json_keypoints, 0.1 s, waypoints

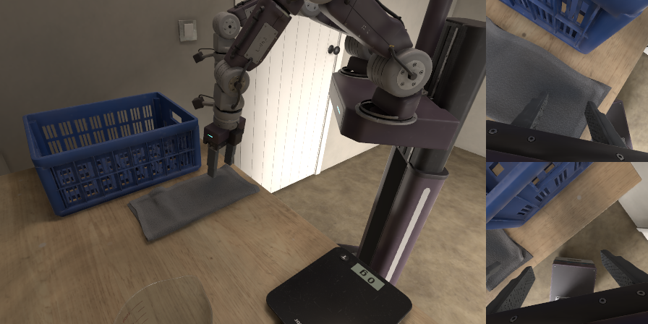R 506 74 1016, 3 3 -100, 32 -95 -2, 110. L 475 266 943, 14 -12 -98, -45 -89 4, 62. Camera 316 932 1378, 12 -84 -52, -99 -16 2
{"right": {"points": [502.1, 70.1, 1136.2, 484.8, 135.3, 1017.7, 526.5, 12.6, 1015.0]}, "left": {"points": [457.5, 280.8, 1060.9, 456.2, 229.8, 944.8, 492.9, 302.9, 941.2]}}

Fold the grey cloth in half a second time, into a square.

{"right": {"points": [509.1, 52.4, 1149.1, 489.2, 114.3, 1029.2, 531.1, -8.4, 1029.0]}, "left": {"points": [436.4, 252.4, 1046.1, 418.1, 212.6, 927.1, 470.8, 275.2, 926.2]}}
